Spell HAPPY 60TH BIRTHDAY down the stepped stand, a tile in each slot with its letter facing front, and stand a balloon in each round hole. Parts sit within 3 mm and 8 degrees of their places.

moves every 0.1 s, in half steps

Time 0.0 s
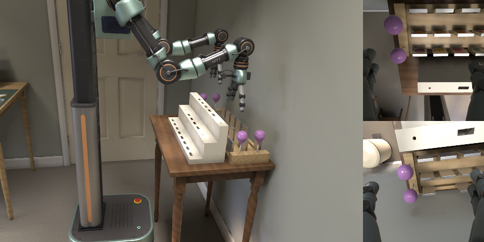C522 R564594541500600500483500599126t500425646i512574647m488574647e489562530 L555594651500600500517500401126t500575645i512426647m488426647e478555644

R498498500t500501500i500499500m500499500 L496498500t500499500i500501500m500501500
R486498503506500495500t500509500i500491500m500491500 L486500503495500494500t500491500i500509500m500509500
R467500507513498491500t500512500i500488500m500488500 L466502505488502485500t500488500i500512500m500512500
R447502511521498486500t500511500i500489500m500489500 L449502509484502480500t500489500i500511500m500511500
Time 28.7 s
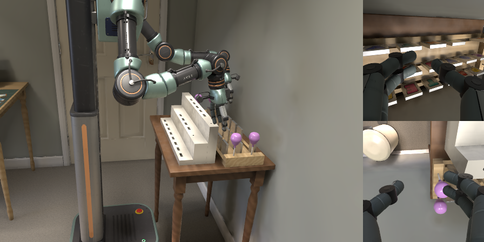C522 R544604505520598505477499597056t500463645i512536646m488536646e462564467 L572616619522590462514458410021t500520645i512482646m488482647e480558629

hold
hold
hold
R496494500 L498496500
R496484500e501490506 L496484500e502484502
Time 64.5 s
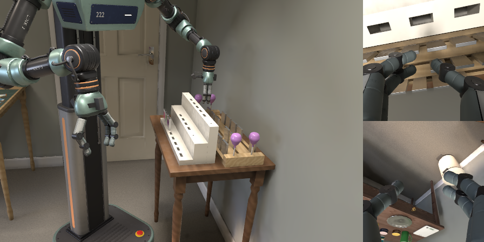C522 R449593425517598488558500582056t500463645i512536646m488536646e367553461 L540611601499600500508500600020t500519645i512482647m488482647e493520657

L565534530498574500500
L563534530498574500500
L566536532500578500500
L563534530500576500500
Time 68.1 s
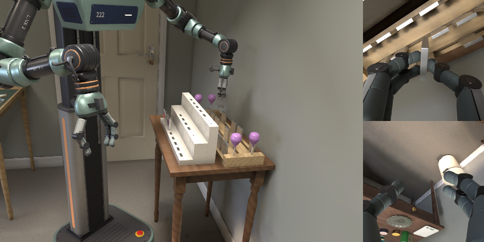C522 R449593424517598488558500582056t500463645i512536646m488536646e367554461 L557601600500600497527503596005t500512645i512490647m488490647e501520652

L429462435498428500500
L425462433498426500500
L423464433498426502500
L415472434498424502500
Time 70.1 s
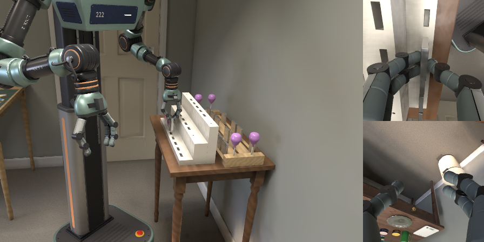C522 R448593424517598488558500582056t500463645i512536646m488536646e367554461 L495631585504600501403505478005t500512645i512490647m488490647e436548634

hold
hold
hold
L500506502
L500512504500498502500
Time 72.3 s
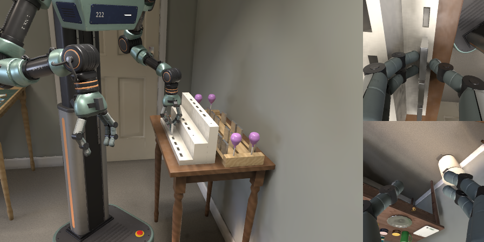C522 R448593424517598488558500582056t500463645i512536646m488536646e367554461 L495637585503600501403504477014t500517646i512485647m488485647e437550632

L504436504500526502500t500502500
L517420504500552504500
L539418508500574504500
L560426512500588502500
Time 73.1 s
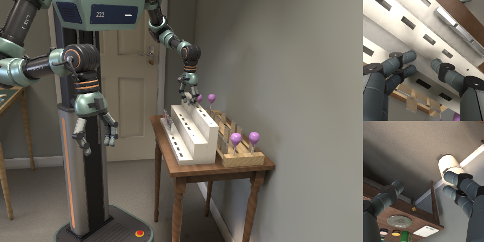C522 R449593425517598488558500582056t500463645i512536646m488536646e367554461 L515610588501600501426500567020t500519646i512482647m488482647e476533654

L590488515498588502500
L588502515500588502500
L582516514500582500500
L574528513498578500500
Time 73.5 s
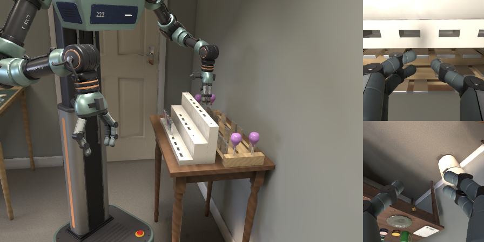C522 R449593424517598488558500582056t500463645i512536646m488536646e367554461 L535609591499600500483500599020t500519646i512482647m488482647e488533651

L570534513498578500500
L570536513498578500500
L572536513498580500500
L574536513498580500500
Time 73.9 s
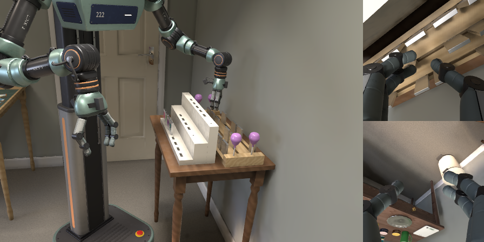C522 R449593424517598488558500582056t500463645i512536646m488536646e367554461 L553618594497600499547502588020t500519646i512482647m488482647e491542640

L572536513498578498500
L572536513498580498500
L570534513498578498500
L568532513498572498500
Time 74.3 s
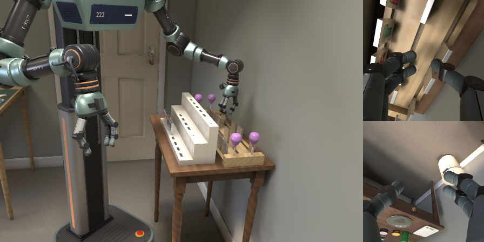C522 R449593424517598488558500582056t500463645i512536646m488536646e367553461 L569626597496600498588505548020t500519646i512482647m488482647e500547626

L557528510500552498500
L541520508500532498500
L521508506
L504500504502504498500
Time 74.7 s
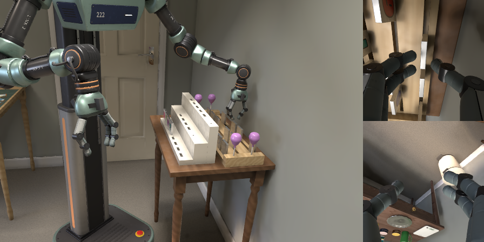C522 R449594424517598488558500582056t500463645i512536646m488536646e367553461 L579631598495600498597505523020t500519646i512482647m488482647e507547616

hold
hold
hold
hold
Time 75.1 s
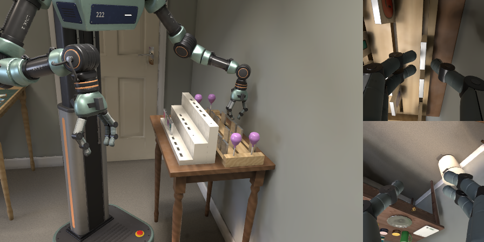C522 R448593425517598488558500582056t500463645i512536646m488536646e367553461 L578631599496600499597504523020t500519646i512482647m488482647e507547616

L498498498
hold
hold
L496516500
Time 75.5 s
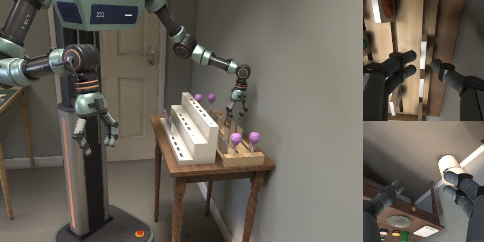C522 R449593424517598488558500582056t500463645i512536646m488536646e367553461 L578631598496600499597504523020t500519646i512482647m488482647e507547616

L494534501498498498500t500495500i500505500m500505500
L496538500i500506500m500506500
L498530500t500494500i500506500m500506500
L498516500t500494500i500506500m500506500
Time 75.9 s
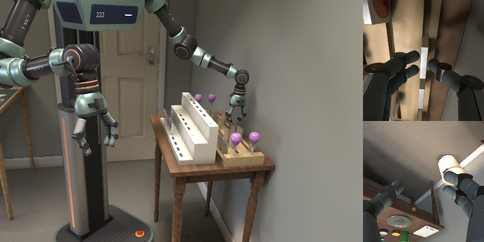C522 R449593424517598488558500582056t500463645i512536646m488536646e367553461 L578637598496600498597504524012t500515646i512486647m488486647e508548612

Lt500495500i500506500m500506500
Lt500499499i500502499m500502499
L498498500t500495498i500504498m500504498
Lt500490495i500507496m500507496
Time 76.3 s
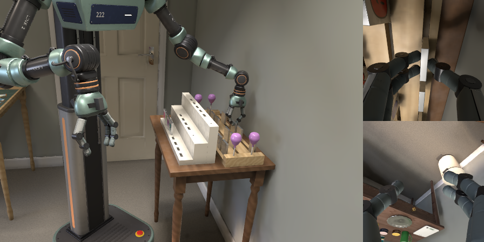C522 R449593424517598488558500582056t500463645i512536646m488536646e367553461 L578639598497600499597504523007t500513646i512489647m488489647e508548612

L500494500t500488494i500509496m500509496
L500476500t500488495
L498454502500496500500
L496430502500474500500
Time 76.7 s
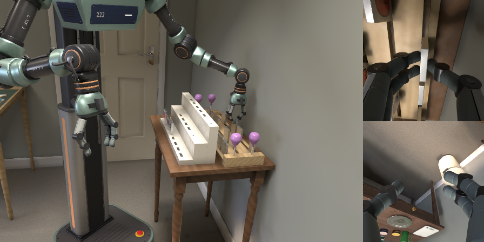C522 R449594424517598488558500582056t500463645i512536646m488536646e367553461 L578634598497600499597503525005t500512645i512490647m488490647e507548615

L494410501500448500500
L486400497500430500500
L473402493498424502500
L454414485498424502500
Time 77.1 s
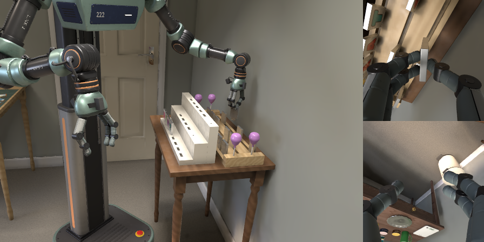C522 R449593425517598488558500582056t500463645i512536646m488536646e367553461 L575614597498600497575503566005t500512645i512490647m488490647e504543629

L435428476500426502500
L423446472498430502500
L419454470498430500500
L417458470498428500500
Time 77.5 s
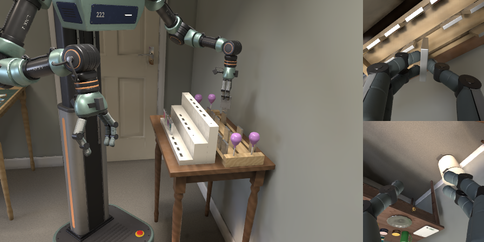C522 R449593424517598488558500582056t500463645i512536646m488536646e367553461 L562602592500600497537503593005t500512645i512490647m488490647e499533644

L419460470498430502500
L414462468498428502500
L414466468498428502500
L408474467498426502500
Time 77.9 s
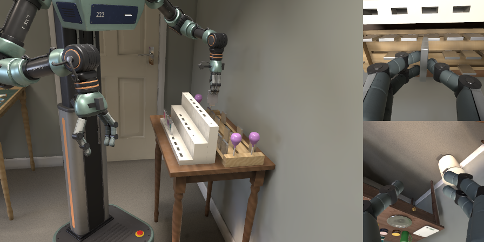C522 R449593424517598488558500582056t500463645i512536646m488536646e367554461 L542594585502600496478504598005t500512645i512490647m488490647e498523653

L402486466498424502500
L404498466498424502500
L415508470500430500500
L423516472500436500500
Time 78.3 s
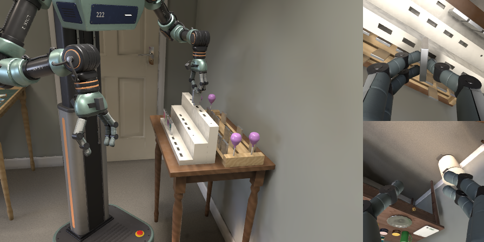C522 R449593425517598488558500582056t500463645i512536646m488536646e367554461 L522593578503600497430505572005t500512645i512490647m488490647e485535650

L431526475500442500500
L439534478500446500500
L443540478500446502500
L441552478500442502500
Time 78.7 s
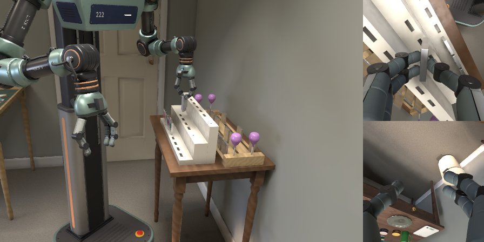C522 R448593424517598488558500582056t500463645i512536646m488536646e367554461 L510599573504600498409505540005t500512645i512490647m488490647e456553634

L442564480500436500500
L453578489500430500500
L468590497500432498500
L484586506500454498500
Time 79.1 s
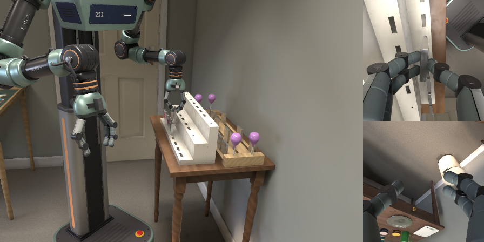C522 R448594424517598488558500582056t500463645i512536646m488536646e367554461 L499617569504600500401504486005t500512645i512490647m488490647e433556617

L497574512500482500500
L503552512
L501536508
L498518504
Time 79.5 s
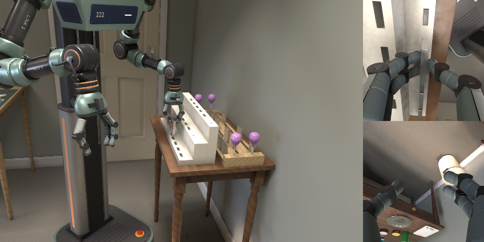C522 R449593424517598488558500582056t500463645i512536646m488536646e367554461 L498630571504600501402504478005t500512645i512490647m488490647e434556617

hold
hold
hold
hold
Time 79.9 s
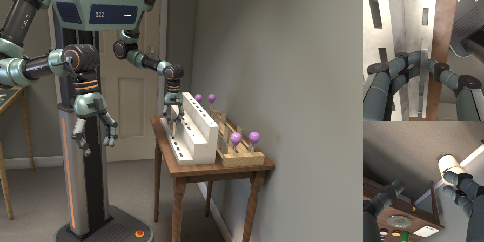C522 R448594424517598488558500582056t500463645i512536646m488536646e367554461 L498631571504600501402504478005t500512645i512490647m488490647e434556617

hold
L500500502
L502500502
hold
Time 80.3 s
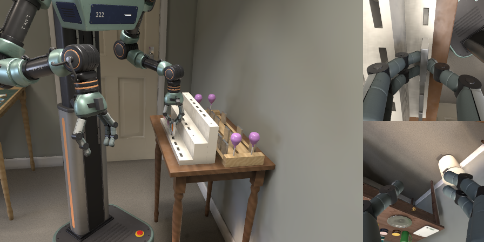C522 R448593424517598488558500582056t500463645i512536646m488536646e367554461 L499631571504600501402504478005t500512645i512490647m488490647e434556617

hold
L500506500502498500500
L500514498502496500500
L500514498
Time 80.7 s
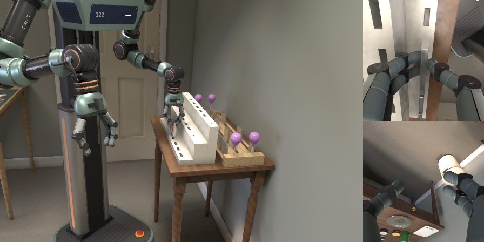C522 R448593424517598488558500582056t500463645i512536646m488536646e367554461 L499632571504600501403504477005t500512645i512490647m488490647e434556616

L500510500
L500508500
L500510502
L500510502
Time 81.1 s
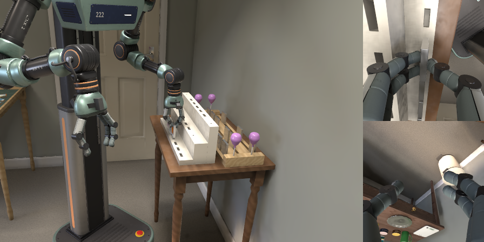C522 R448593424517598488558500582056t500463645i512536646m488536646e367554461 L499635570504600502403504477005t500512645i512490647m488490647e434557615

L498508502
L498506502
hold
hold
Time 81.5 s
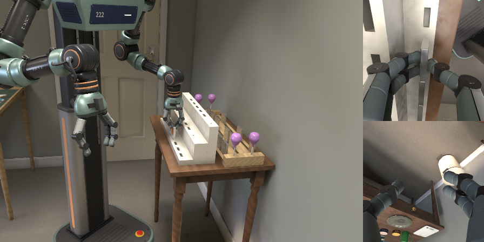C522 R448593424517598488558500582056t500463645i512536646m488536646e367554461 L499636571504600502403504477005t500512645i512490647m488490647e435557615

hold
L500504500t500494498i500504499m500504499
L500510500t500501500i500501500m500501500
L498508502t500501500i500499500m500499500
L496502502t500503500i500497500m500497500
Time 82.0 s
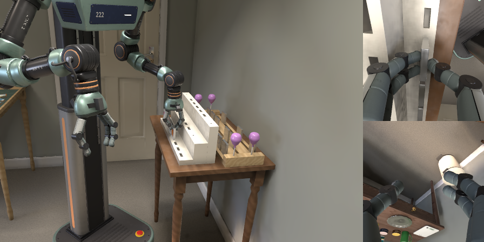C522 R448593424517598488558500582056t500463645i512536646m488536646e367554461 L499638570504600502403504477008t500514646i512489647m488489647e435557615

Lt500503500i500496500m500496500
L498496500t500503500i500496500m500496500
L498480500
L500460502500504500500t500502500i500497500m500497500
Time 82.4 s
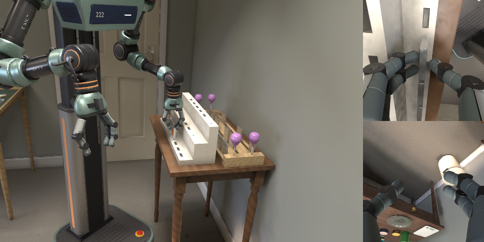C522 R448593424517598488558500582056t500463645i512536646m488536646e367554461 L498636570504600502403504477015t500517646i512485647m488485647e434557615

L504438502502530502500t500503500i500497500m500497500
L512426503502558502500
L530426503502580504500
L547434503502592504500
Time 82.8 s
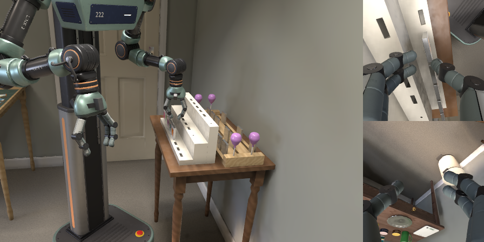C522 R448593424517598488558500582056t500463645i512536646m488536646e367554461 L501622571503600502401503515020t500520646i512482647m488482647e437557619

L561444502502598504500
L569456503502596504500
L575460502500598504500
L575464502500598504500
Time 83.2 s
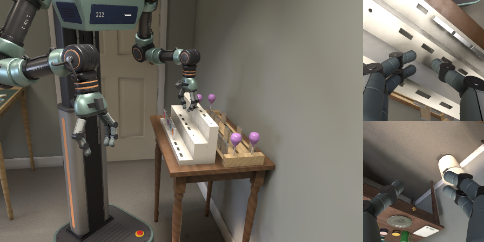C522 R449593424517598488558500582056t500463645i512536646m488536646e367554461 L516611571502600501437500578021t500520646i512482647m488482647e458558626

L575472504500596504500
L579482504500598504500
L579496504500596502500
L579508502498596502500
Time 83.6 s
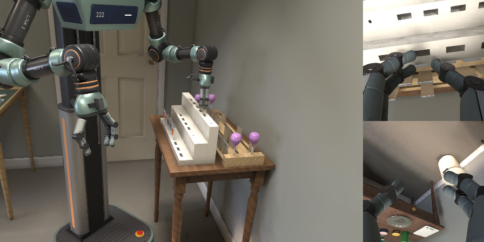C522 R449593424517598488558500582056t500463645i512536646m488536646e367554461 L533607571500600501504499600021t500520646i512482647m488482647e477556627

L577520502498598502500
L571526503498594502500
L571532503498594500500
L569534503498594500500
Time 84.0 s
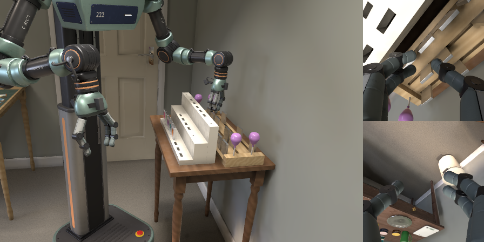C522 R449593424517598488558500582056t500463645i512536646m488536646e367553461 L548612572498600500562501578021t500520646i512482647m488482647e488556620

L563538504498594500500
L559544502496594500500
L544550502498578500500
L524548502498554500500
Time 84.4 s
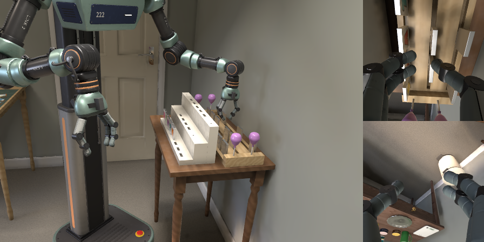C522 R449593424517598488558500582056t500463645i512536646m488536646e367553461 L563623572496600500599504515021t500520646i512482647m488482647e496556610

L508532503498530498500
L500514502500512498500
hold
hold
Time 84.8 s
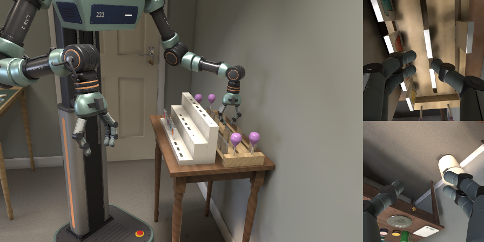C522 R449593424517598488558500582056t500463645i512536646m488536646e367553461 L564628572496600500600504501021t500520646i512482647m488482647e496556608

hold
hold
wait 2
L498496500
hold
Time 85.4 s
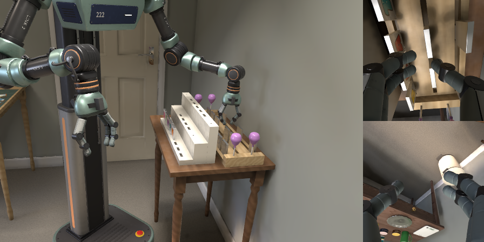C522 R449593424517598488558500582056t500463645i512536646m488536646e367553461 L564628572496600500600504502021t500520646i512482647m488482647e496556608

hold
hold
B499502507
B497506522
B495511540
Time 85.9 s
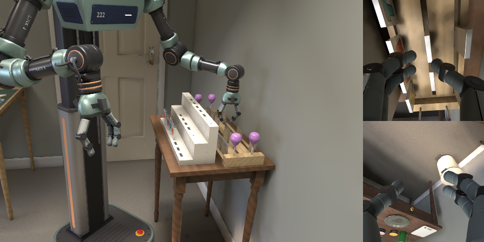C522 R451594425517598488556500583056t500463645i512536646m488536646e370553460 L564627574497600500600503503021t500520646i512482647m488482647e495556612

B493515551
B492516554
B493515550
B495510536
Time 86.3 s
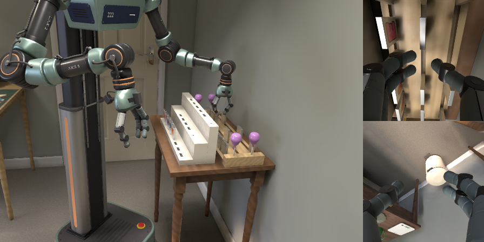C522 R473593442519598491542501591056t500463645i512536646m488536646e385553462 L559628608496600499598504520021t500520646i512482647m488482647e486556631

B498505517
hold
hold
hold
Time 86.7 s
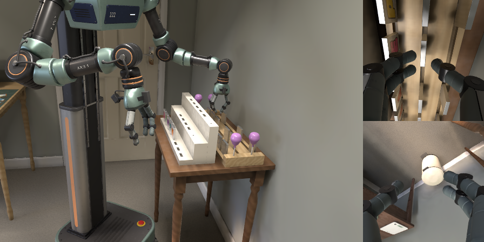C522 R476594444519598492539500592056t500463645i512536646m488536646e388553462 L558627613497600499597503523021t500520646i512482647m488482647e484556634

L498500504
hold
hold
hold
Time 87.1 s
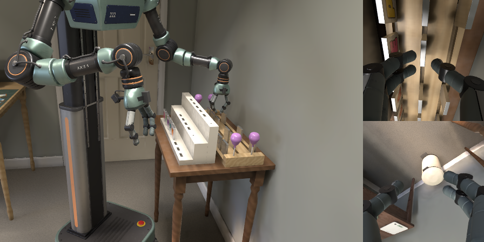C522 R476593445519598492539500592056t500463645i512536646m488536646e388553462 L558628613497600499597504523021t500520646i512482647m488482647e484556634

hold
hold
L498516498
L496532498
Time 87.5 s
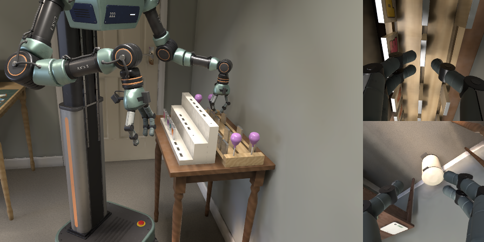C522 R476594444519598492539500592056t500463645i512536646m488536646e388553462 L558629613496600500597504523021t500520646i512482647m488482647e484556633

L496536498500498500500
L498534500t500495500i500505500m500505500
L498530500t500494500i500506500m500506500
L498522500t500494500i500506500m500506500
